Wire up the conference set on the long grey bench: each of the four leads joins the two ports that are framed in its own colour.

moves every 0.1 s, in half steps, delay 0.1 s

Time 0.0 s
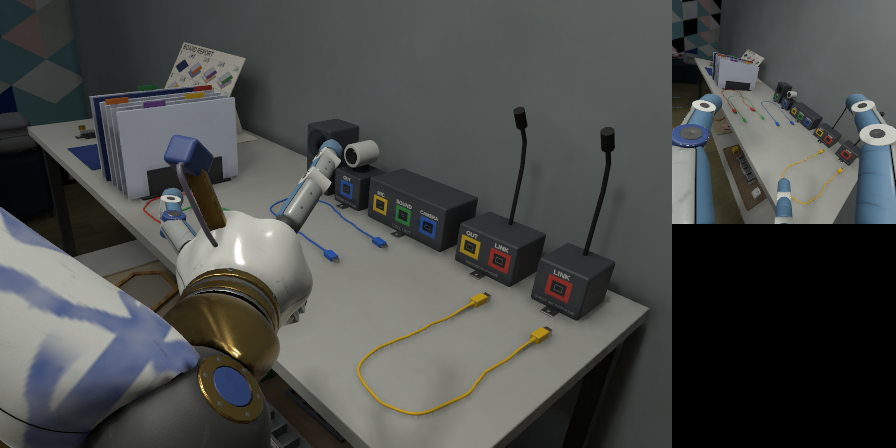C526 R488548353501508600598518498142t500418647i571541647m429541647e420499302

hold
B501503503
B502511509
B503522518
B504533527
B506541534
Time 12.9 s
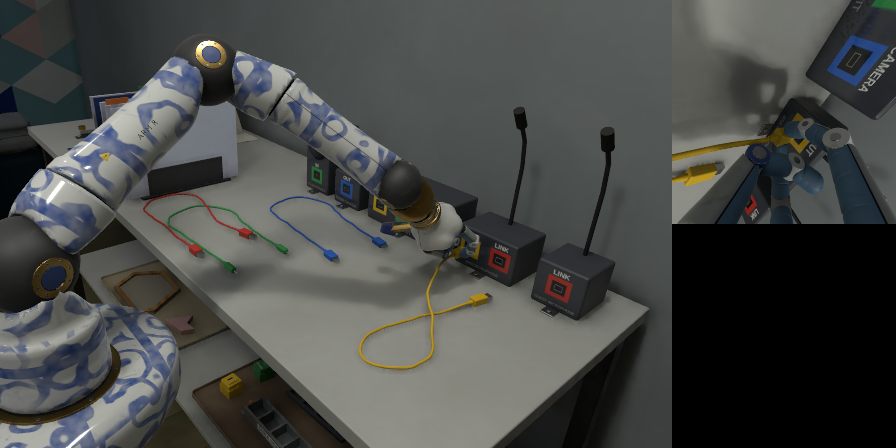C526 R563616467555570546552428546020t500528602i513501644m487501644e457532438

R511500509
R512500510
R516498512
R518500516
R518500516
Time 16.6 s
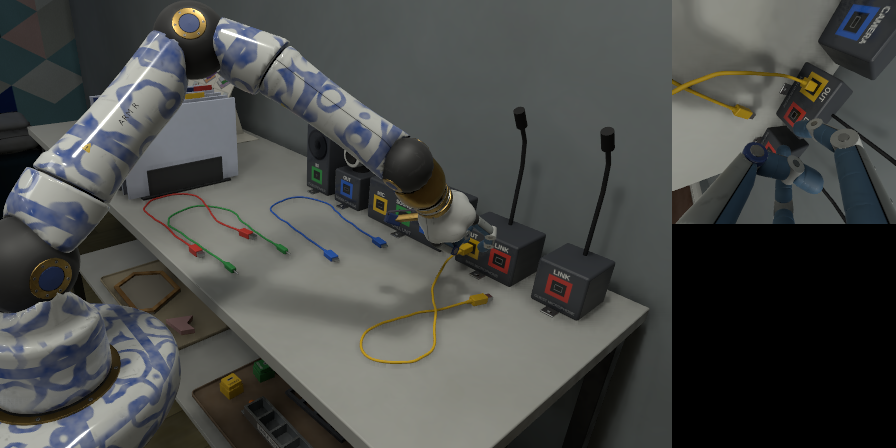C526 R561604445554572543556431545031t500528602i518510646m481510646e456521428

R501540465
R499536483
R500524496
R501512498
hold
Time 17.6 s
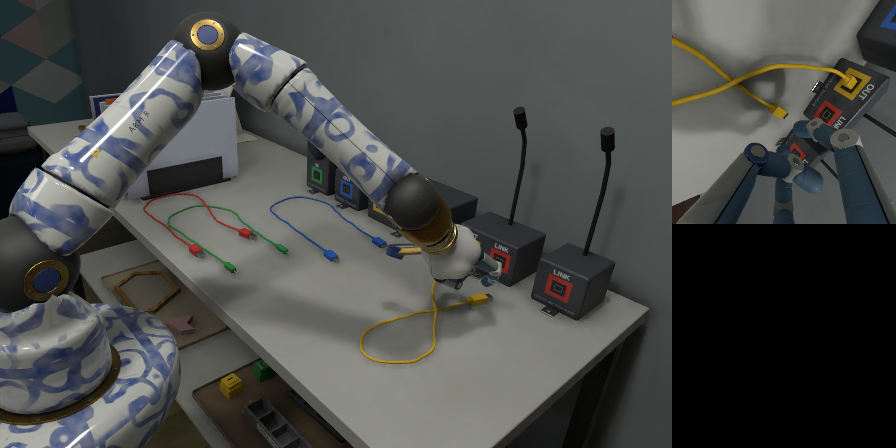C526 R562613436553573542557432546031t500528602i518510646m481510646e461524426

R510518521500528500500
R508520514500532500500
R505530510500528500500
R504540509500520500500
R504538505500512500500
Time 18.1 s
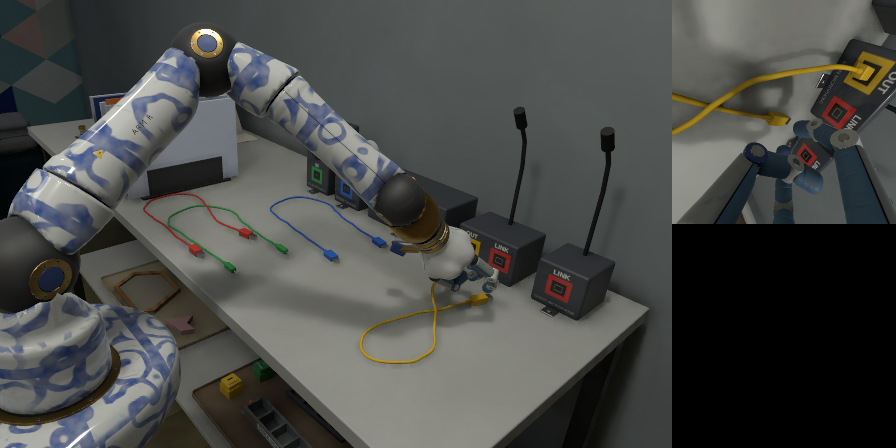C526 R564619440561574529567432531031t500528602i518510646m481510646e458528433

R501530503
R499518502
R500510500
R500504500
hold
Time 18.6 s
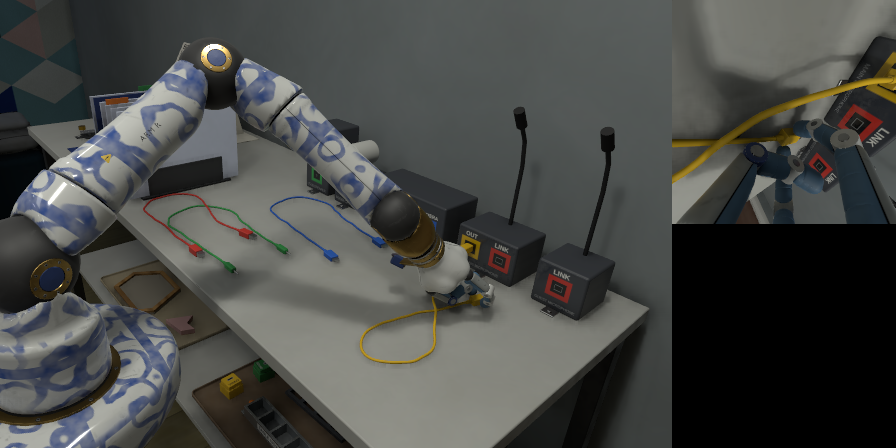C526 R565626440563574525568432527031t500528602i518510646m481510646e460533436

hold
hold
Ri485491495m514492497
Ri482490492m518490492
Ri482490491m518490491
Ri479491487m521491487
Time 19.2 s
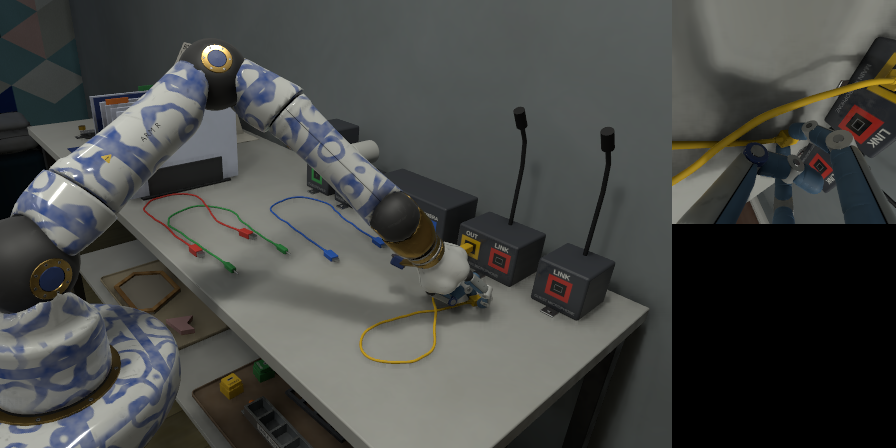C526 R565626440563574525568432527023t500528602i513506645m486506646e460533436

Rm521494488
Ri480495488
Rm521496489
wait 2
R497484501
R495462504
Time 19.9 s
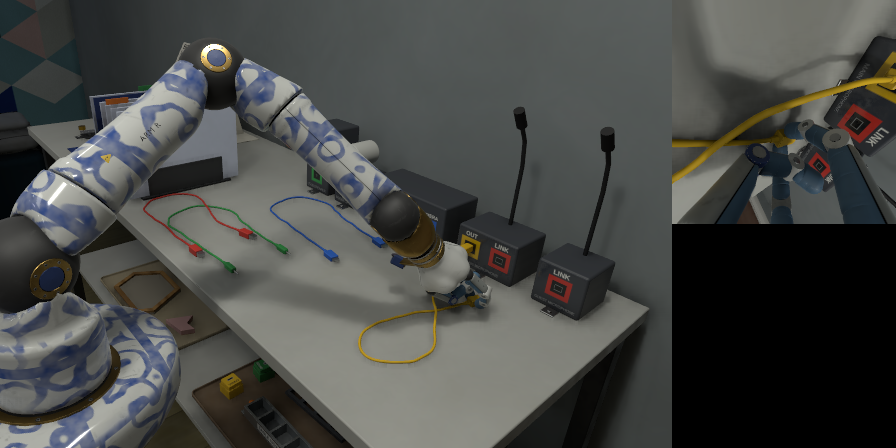C526 R565626440563574525568432527021t500528602i512502644m486503645e460533436

R487442518500498500500
R475434532500496500500
R461440551500494500500
R451450566500490500500e443466504
R445464576498488499500
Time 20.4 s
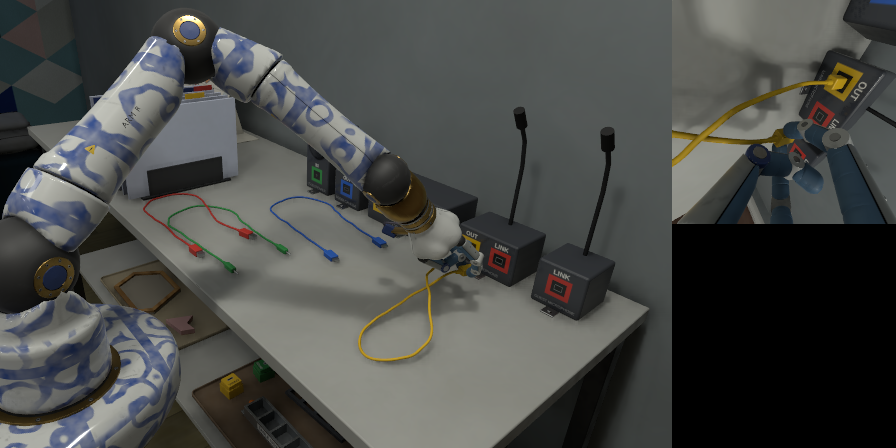C526 R559612447562574527567432529020t500528602i512501643m486502644e451522433

R442476580498488499500
R441484581500488500500
R440490583500488500500
R440498583500488500500e458496514
R440500583500486500500e460502515
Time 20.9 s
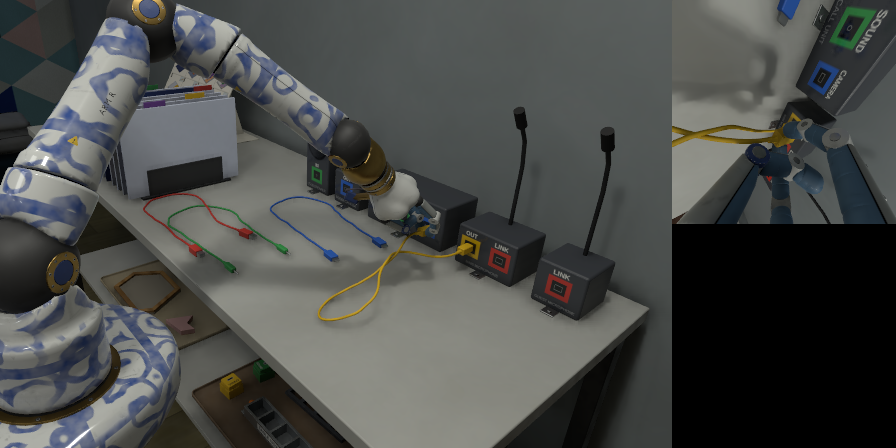C526 R543605469559573533563432537020t500528602i512501643m486502644e437517435

R440502583501486498500e463504517
R442506584501488498500
R444512585500488500500
R446518584500488500500
R456520576500490500500
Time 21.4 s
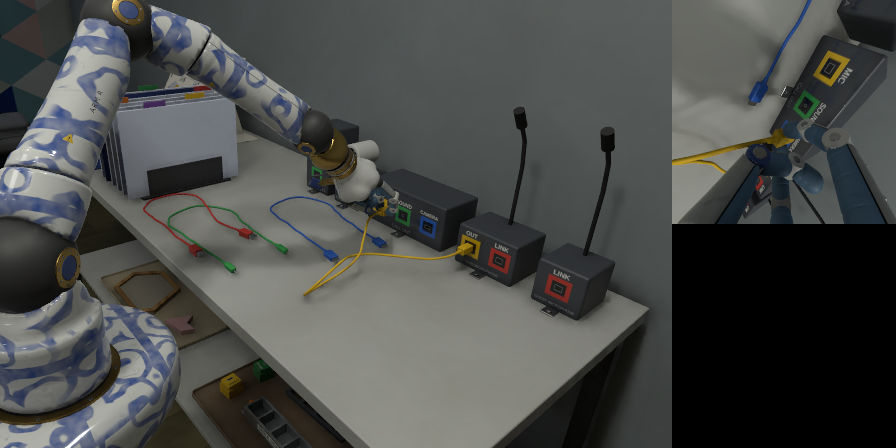C526 R527607492556573540558432545020t500528602i512500643m486502644e428519440

R468524565500492500500e482532531
R484524551e491534530
R495524537
R503516521
R505508510
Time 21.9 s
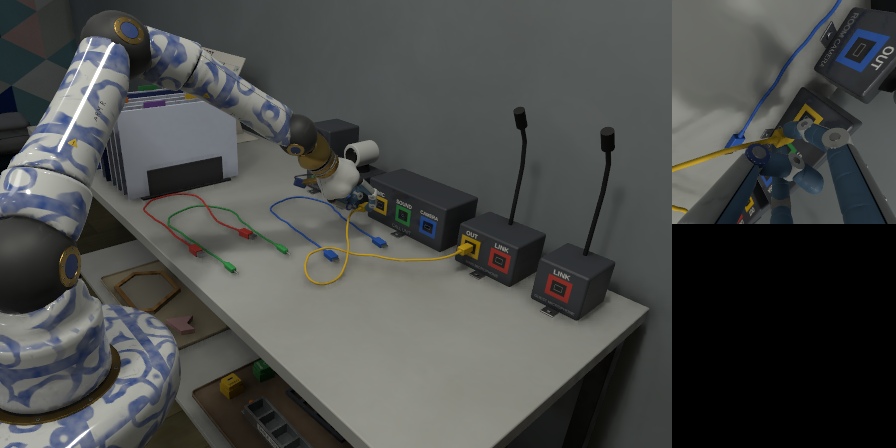C526 R520613508553573543555432548020t500528602i512500643m486502644e424527448

hold
hold
hold
R500500500
hold
R503504507503506499500
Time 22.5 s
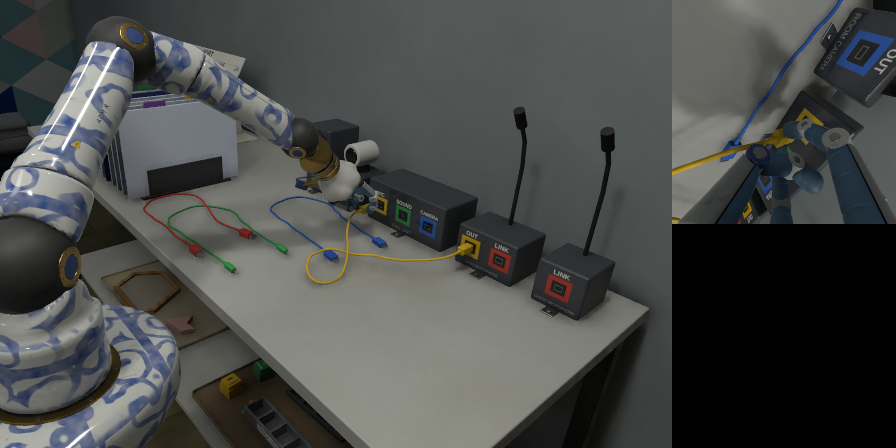C526 R520614509553573543555431548020t500528602i512500643m486502644e425528448

R505506515506510499500
R506506520506508499500
R506506516506508499500
R507502511
R507500507
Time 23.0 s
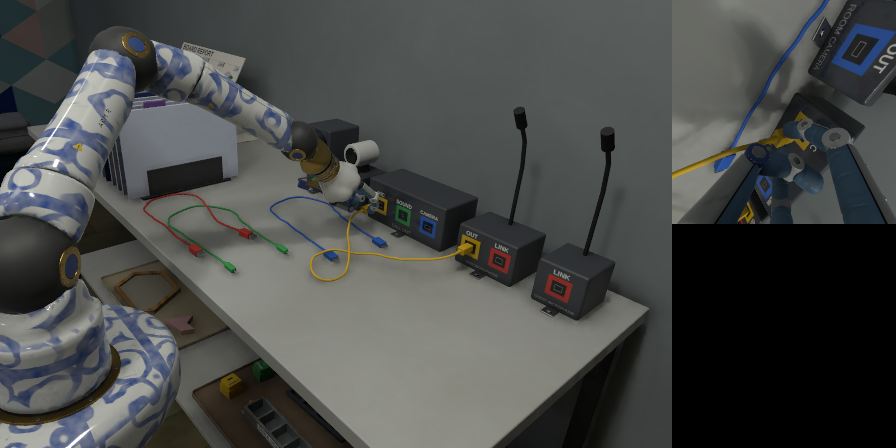C526 R522616513557571542557429541020t500528602i512500643m486502644e424532451

R510500506
R511498509
R511498509
R512500510
R516498512
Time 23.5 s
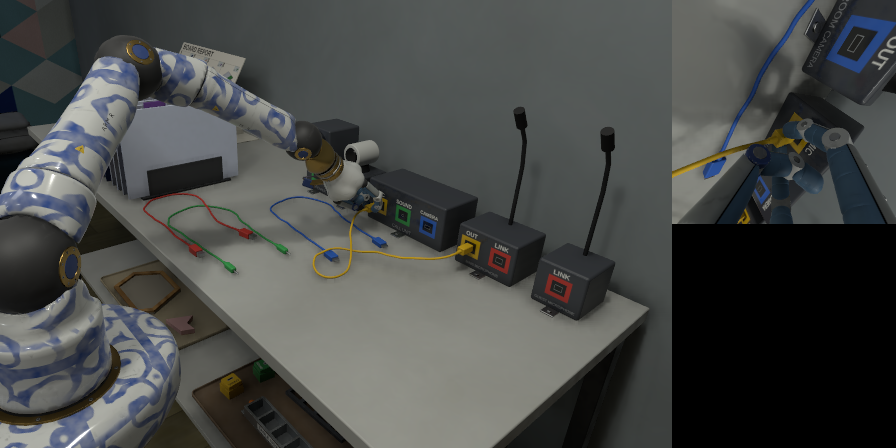C526 R524616515557571542558429541020t500528602i512500643m486501644e425535453

R518498516
R520500517
R520500517
hold
hold
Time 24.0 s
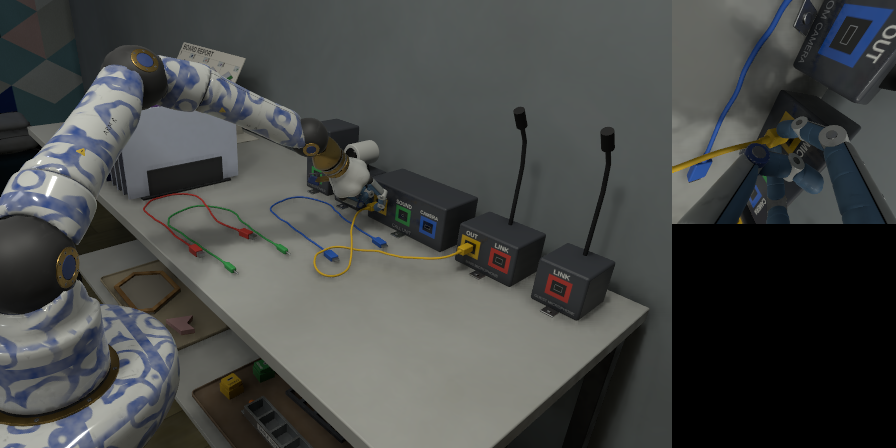C526 R527615517557571542558429541022t500528602i511493640m486494641e426539455

R498502499
R493504493
R489504491
R489504491
R493502493
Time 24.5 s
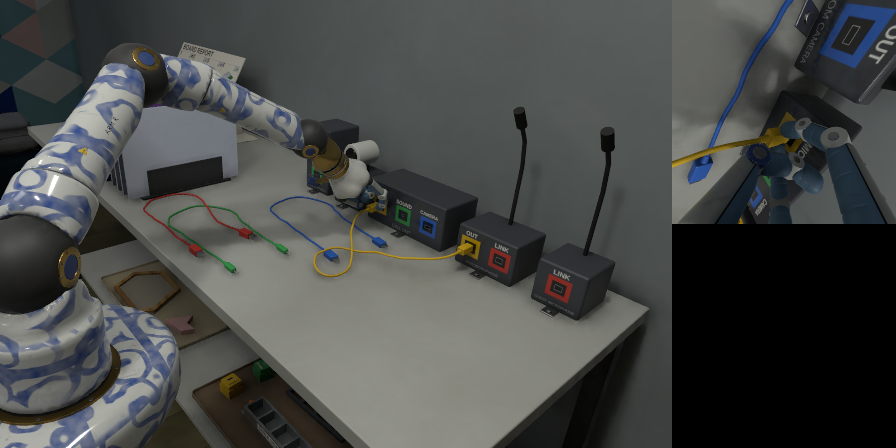C526 R526616517557570542558429541020t500528602i512498642m486500644e426537454

hold
hold
R505498503
R511498509
R515498514
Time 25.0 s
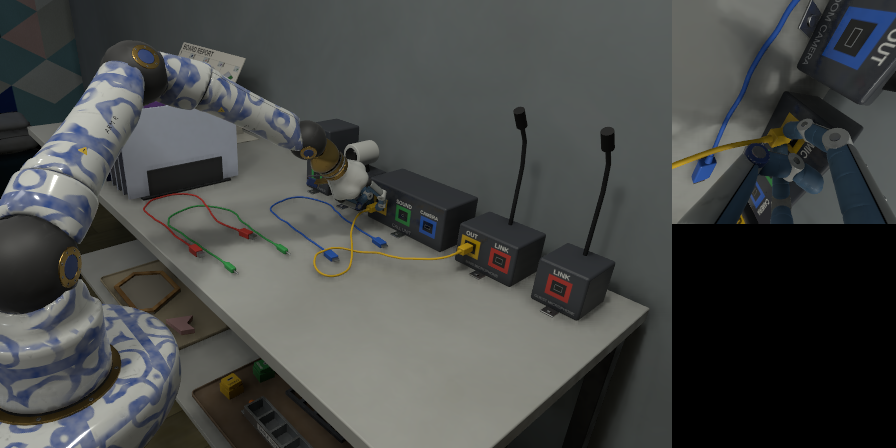C526 R526616517557571542558429541020t500528602i512500643m486502645e426537454

R516498515
R516496512
R512496508
R510498506
hold
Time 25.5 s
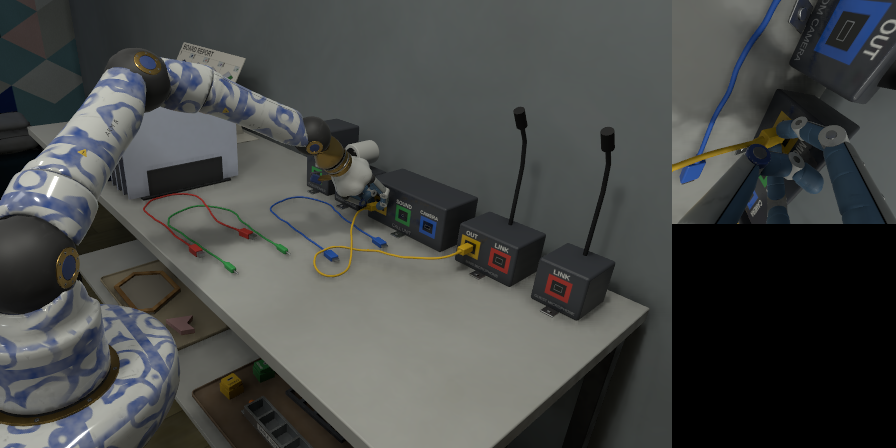C526 R528615518557571542558429541022t500528602i511493640m485495642e427540455

R507508507e504512505
R509514508e506514506
R509514508e507512504
Re507510504
R509502508
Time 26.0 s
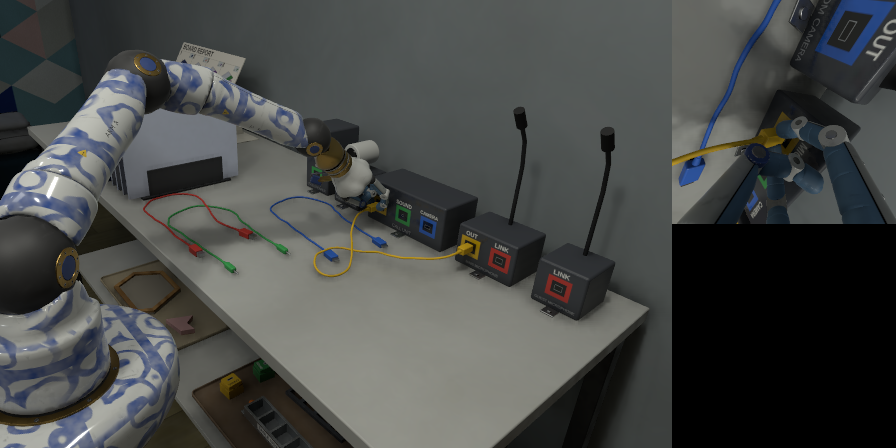C526 R528615518557571542558429541022t500528602i511493639m485494642e427540456

R509496508
R509496508
hold
R510506506
R510514506
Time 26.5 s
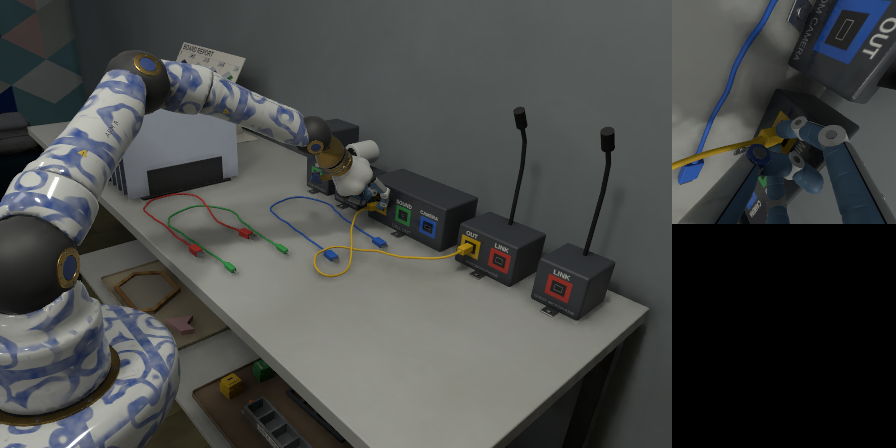C526 R528615519557571542558430541022t500528602i511493639m485494642e426541456

R510514506
R509510508
R509502508
R509496508
hold
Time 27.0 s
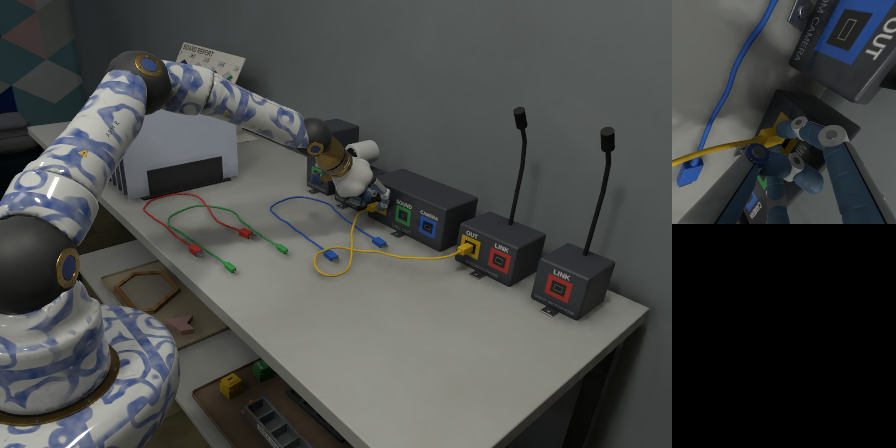C526 R528615519557571542558429541022t500528602i511493639m485494641e427541456

hold
R508506505
R508514505
hold
hold
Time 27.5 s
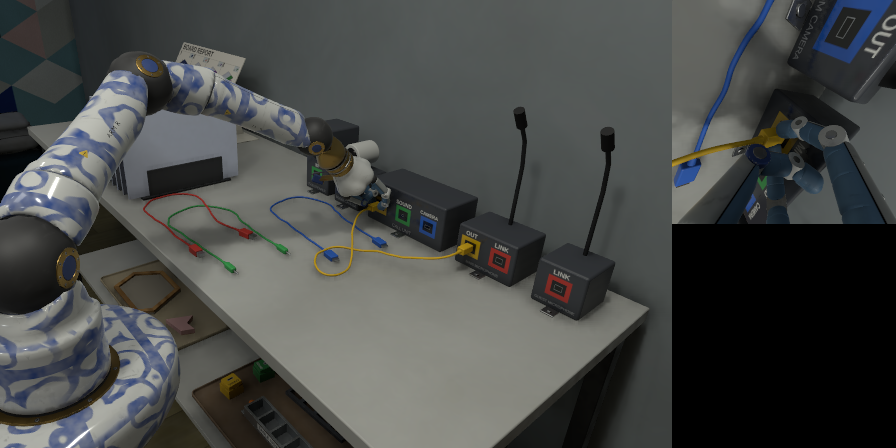C526 R529615519557571542558429541022t500528602i511493640m485494642e427541456

R507506507
R507504507
hold
R506504506
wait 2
R502504501
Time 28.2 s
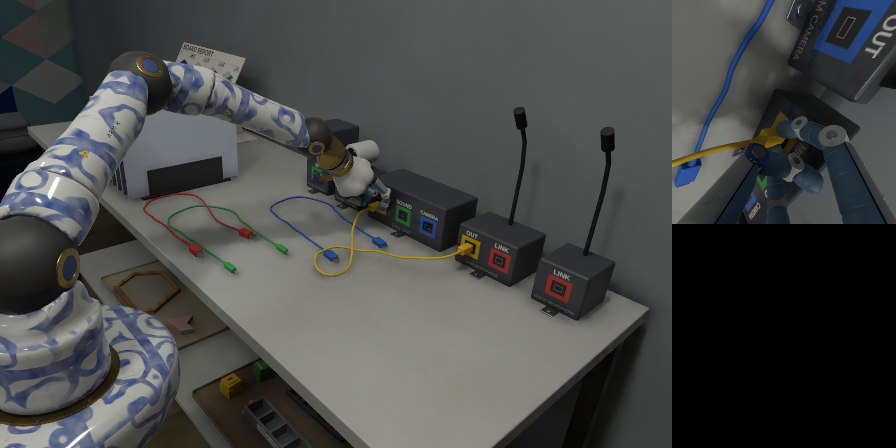C526 R529615519557571542558429541022t500528602i511493640m486495642e427541456

R495506497
R493506493
R493504493
hold
hold
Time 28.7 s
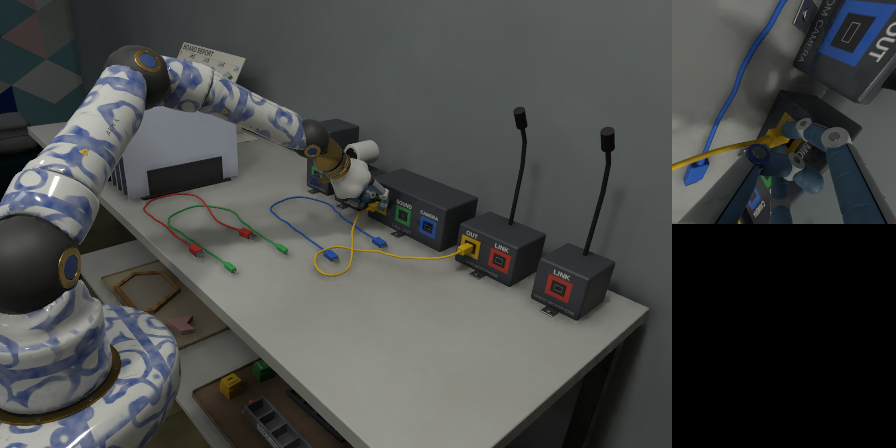C526 R527616518557570542558429541020t500528602i512499643m486501644e427538455

hold
Ri510506499m490506499
hold
Ri510505498m490505498
Ri510507500m493505500
Rt500500499i502505503m500503502
Ri497504505m504503504
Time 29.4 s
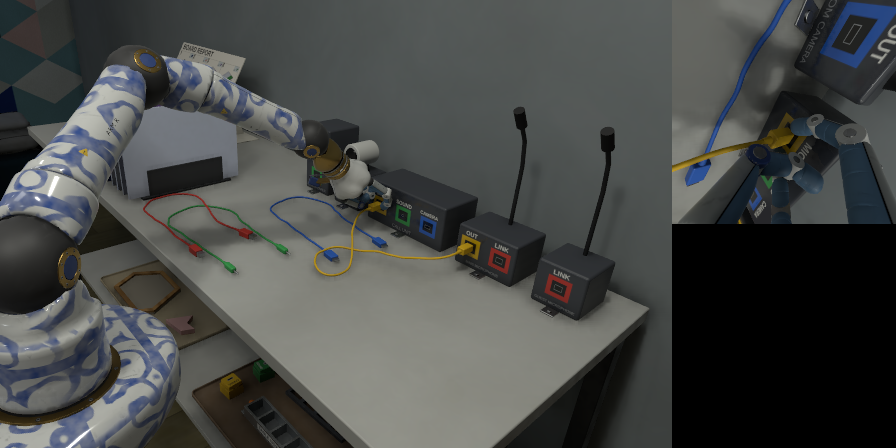C526 R527616517557571542558429541034t500528602i522506641m477507643e426538455

Ri487502502m505501503
R502500501i484505501m506500502
Ri483507500m507501501
Rt500500501i491508502m507503501
Ri502510504m506505500
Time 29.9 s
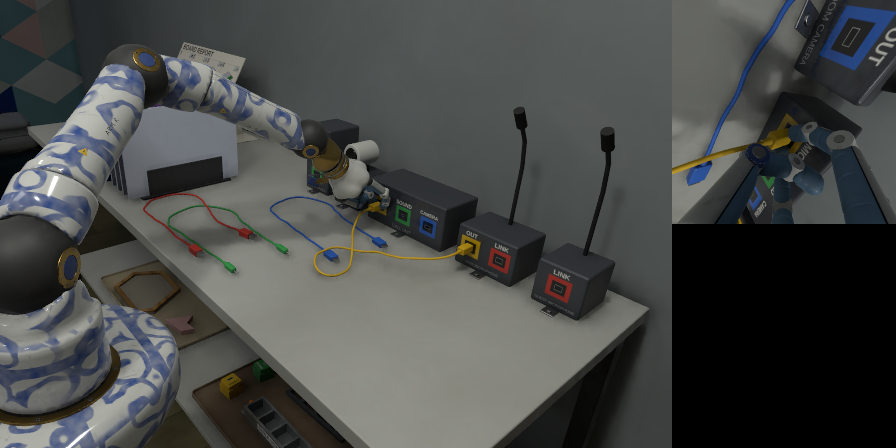C526 R526616518557571542558429541025t500528601i510507644m482508647e426538455

Ri512512505m506506499
R506498499i515509503m504507497
R499490494507502493500i514505501m502506496e499478487
R488494481509506486500i513503499m497504497e459498505
R482482477510510485500i513504499m494499499e417532526
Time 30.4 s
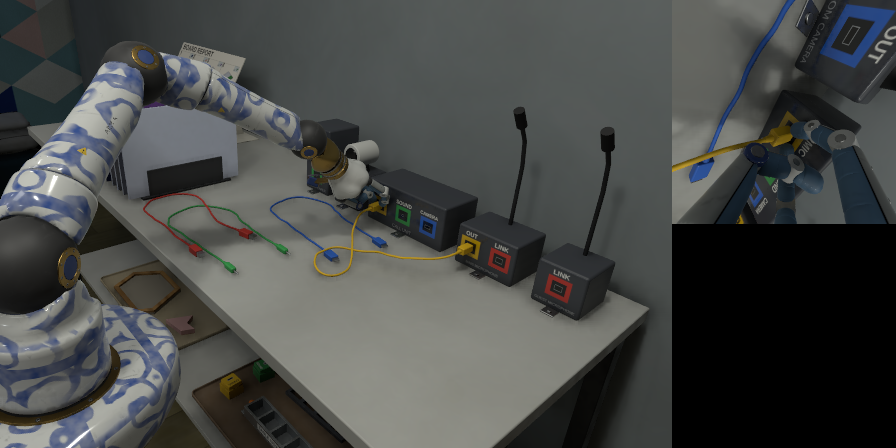C526 R526615517559569543556427539029t500528602i517509646m486513645e426536453

R482468484509518486500i502500500m496497502e429518514
R489470484504524490500i495499501m498497503e462494497
R496484488502516497500i492498501e484492495
R498496499501506498500i493498501m501498501e494498498
Ri496499500e499502502
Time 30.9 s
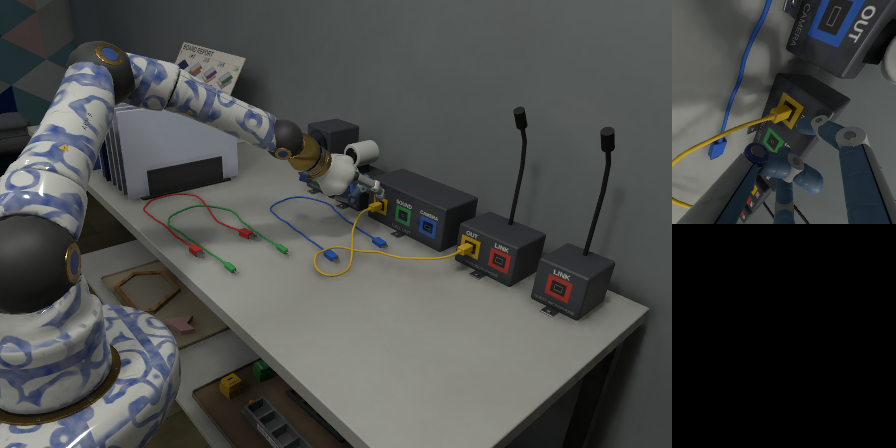C526 R523609512570560538554420527034t500528603i522511646m481511646e413538455

hold
R500498500
R499496497500504500500
R498494496501506498500
R496494495502508497500
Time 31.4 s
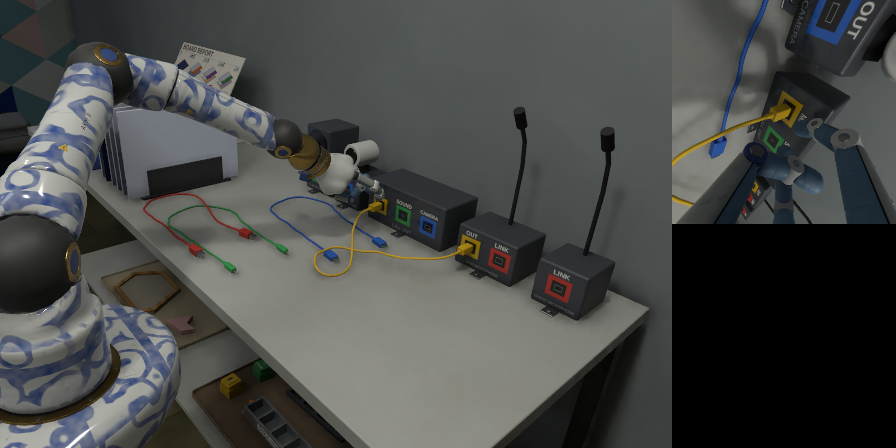C526 R523609511571560536554420526031t500528602i519510646m482510646e411539456

R495492492502510497500
R496492495501508498500
R498494496500508500500
R498492492499522502500
R494486487498540503500
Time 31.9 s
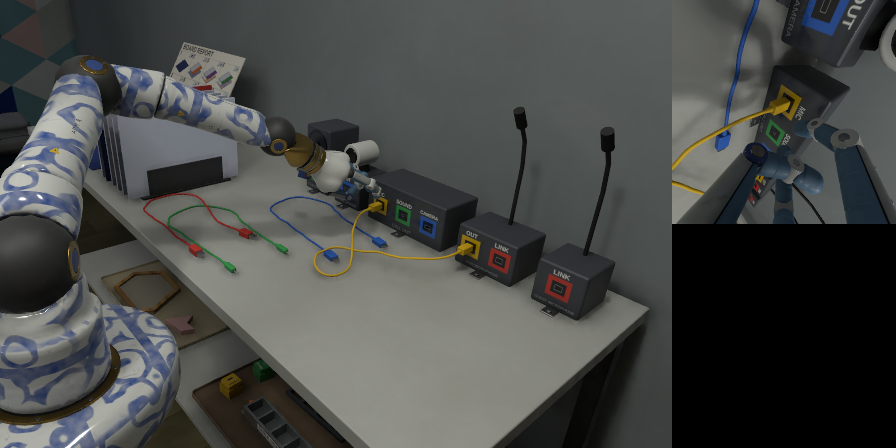C526 R523607510575558532554419521031t500528602i519510646m482510646e405544458

R493484481497554508500
R496488476499562513500
R500496474500566519500
R503506473502568523500e595528511
R504518472504566524500
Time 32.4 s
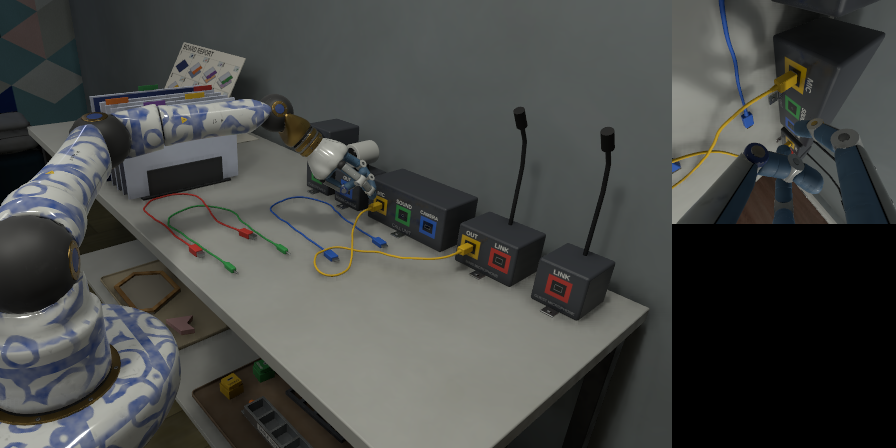C526 R521604504575566493566425492031t500528602i518510646m482510646e406568464

R503532473508558521500
R502540478509542520500
R504546486506520516500
R503538492507506511500
R499524497
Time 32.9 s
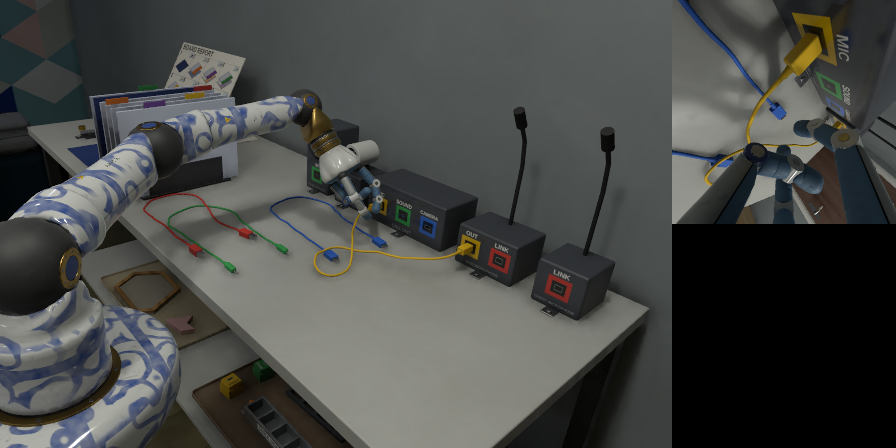C526 R521613497553578467567438459031t500528603i518510646m482510646e427571464

R500512500502500504500
hold
hold
hold
hold
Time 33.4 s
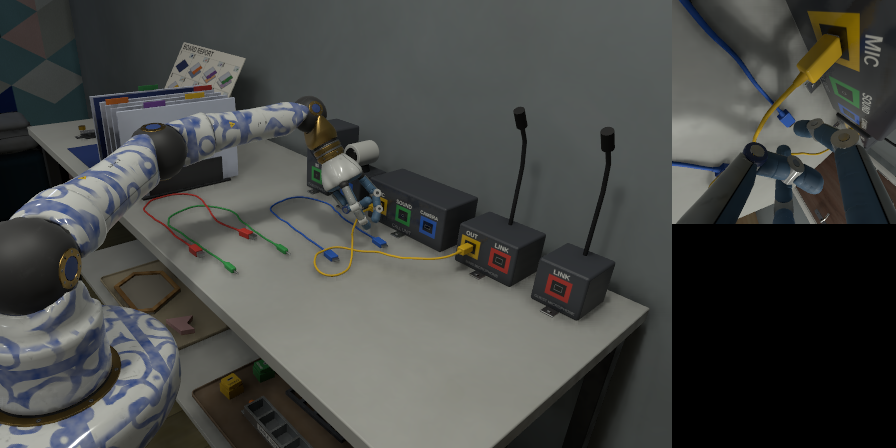C526 R521616497550581469569441458031t500528602i518510646m482510646e428571464

R510506495499502497500
R521514490498504496500
R524526489498504496500
R520536491497504493500
R510534495
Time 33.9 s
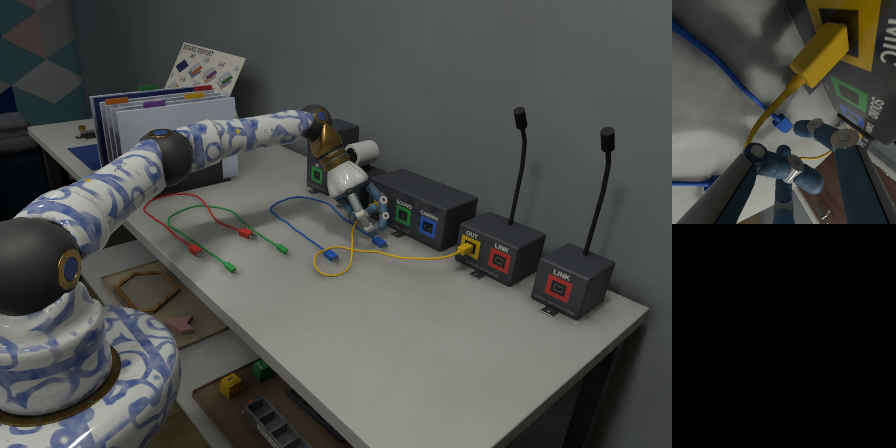C526 R525621495551579466566439457031t500528602i518510646m482510646e430573464

R504526498498502499500
R500516500
R500510500
hold
hold
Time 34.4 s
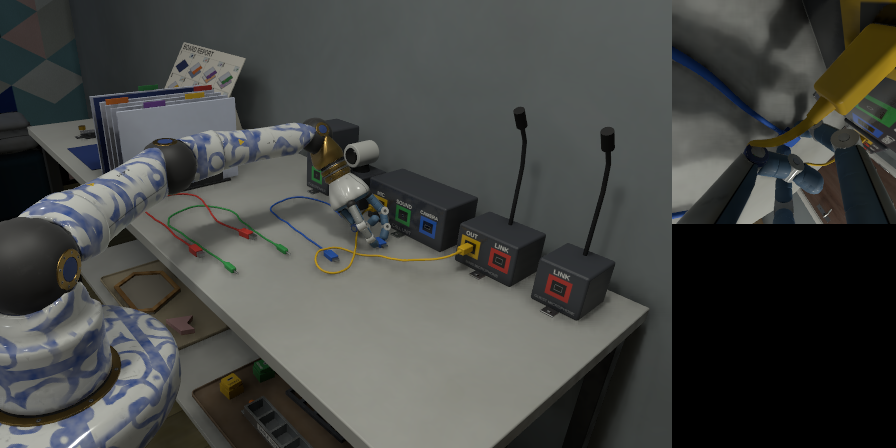C526 R526626494552578465564437457031t500528602i518510646m482510646e432577464

Rm500501500
Rm500501501
Ri492495500m503499500
Ri482490492m517490493
Ri480489489m520488488
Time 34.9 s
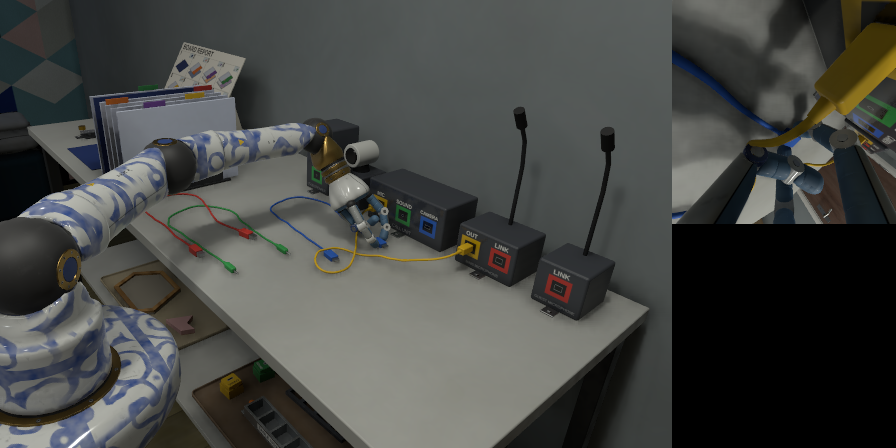C526 R526626494552578465564437457029t500528602i516510647m483510647e431577464

Ri481489488m520489488
Ri482493490m521491488
Ri483495491
Ri483496492
hold
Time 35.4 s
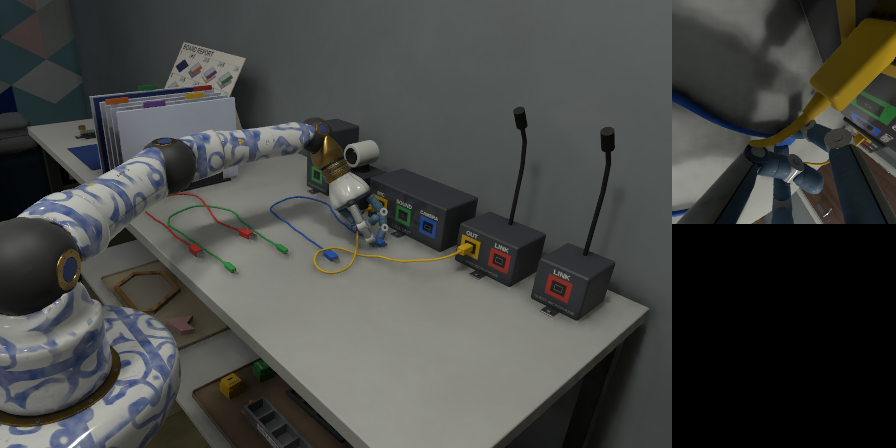C526 R526625494552578465564437456023t500528603i514503644m485505645e431577464

hold
hold
R498480499
R499456494502496501500e485482502
R504440486500478500500
R510442480500460500500
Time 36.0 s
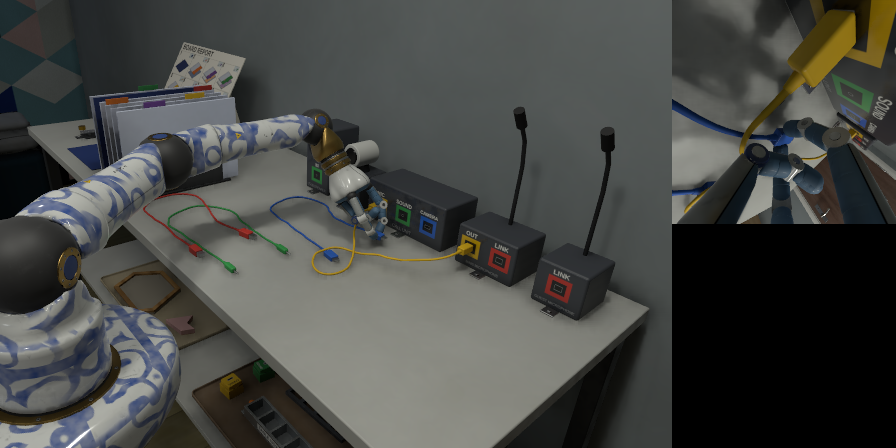C526 R526619493553578467566437458022t500528602i514500644m485504645e430575464

R513456475500446500500
R517470473500438500500
R520482472498436499500e463428488
R523488475497436501500e490416479
R525492476498434503500e520400468
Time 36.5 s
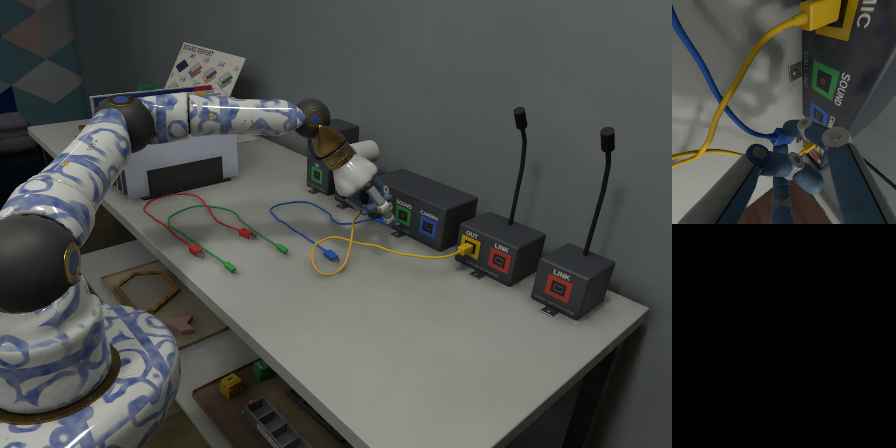C526 R531611488562578499578438498022t500528602i514499644m485504645e415559463

R525496476498434503500
R527500477499436502500
R528502478499436502500e579420443
R529504480498440499500e579448451
R527508487500448496500e571474462
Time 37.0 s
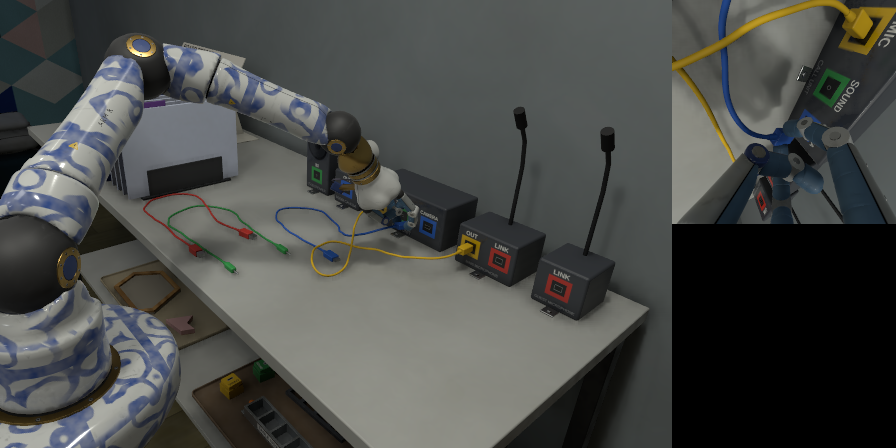C526 R538611483550580533567440543022t500528602i514499644m485504645e429534452

R531512496503462495500
R532516502505476496500
R523514505505490496500
R511510505503496495500
hold
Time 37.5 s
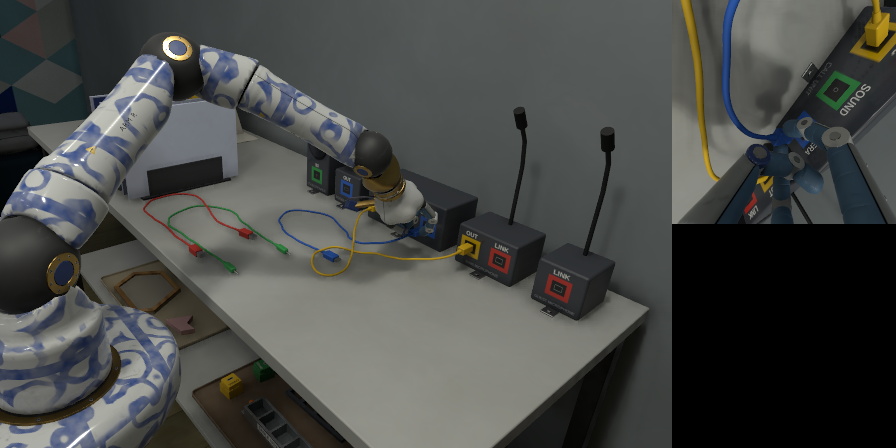C526 R545614483544577547552436556022t500528602i514499644m485504645e443532446

R502502501
hold
hold
R500502507506504502500
R500504514511506505500
R502506515511506505500
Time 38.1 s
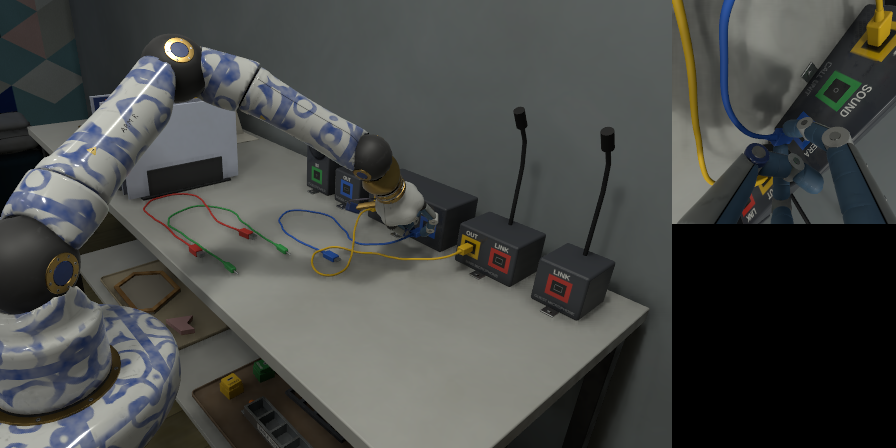C526 R545615484545575548552434555022t500528602i514499644m485504645e444533446

R505504515510506504500
R505502510
R507500507502500501500
R507500507
R509500508
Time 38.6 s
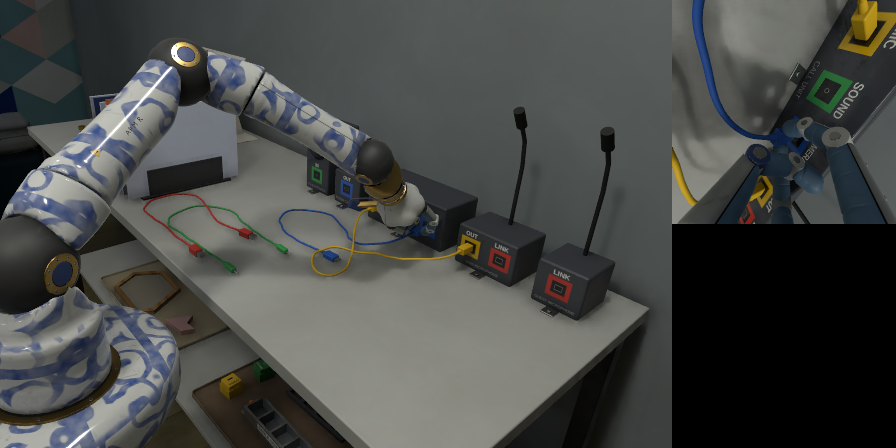C526 R546616488544574551556433548022t500528602i514499644m485504645e446534446

R511498509
R512498510
R515500514
R515500514
R510502514
